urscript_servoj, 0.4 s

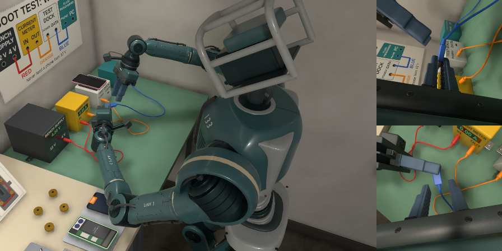R joints 61 50 -52 91 83 -81 -16, 546 -237 172, 23 38 -90, 76 -64 -7, 33. L joints 45 -1 -57 61 -68 18 14, 567 -200 137, 40 -91 -7, -4 6 -100, 8. Torso joints 405. Base. Camera -5 700 970, 20 -73 -65, -94 -33 8
servoj([1.0663, 0.8725, -0.9079, 1.5865, 1.4470, -1.4099, -0.2774]) # right
rq_move(179) # right
servoj([0.7790, -0.0189, -1.0020, 1.0724, -1.1888, 0.3151, 0.2393]) # left
rq_move(237) # left
set_torso([0.405])
set_base([0.000, 0.000, 0.0000])

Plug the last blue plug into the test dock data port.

servoj([1.0487, 0.8719, -0.9093, 1.5930, 1.4373, -1.3867, -0.2770]) # right
servoj([0.7796, -0.0196, -1.0022, 1.0719, -1.1876, 0.3161, 0.2393]) # left
rq_move(255) # left
set_base([0.000, 0.000, -0.0001])
